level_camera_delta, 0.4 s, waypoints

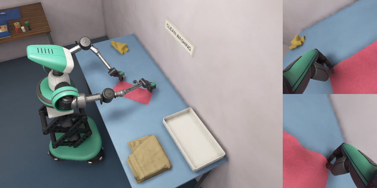R 121 1506 1272, 21 97 -12, 45 1 89, 0, tips 14 41 123, 17 53 124, 7 45 63, -11 43 56, -22 42 51. L -156 1506 1399, 0 100 -1, -45 -1 -89, 0, tips 15 -41 123, 16 -54 124, 6 -45 63, -10 -43 56, -22 -42 51. Base. Camera 2320, 2 77 63, 100 -2 0

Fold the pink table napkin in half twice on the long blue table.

R498474494509499510500t503520492i503481492m500500501r500500500l500501499 L497474496500500500500t504470484i507529483m500500501r500500500l500500500 B500500500
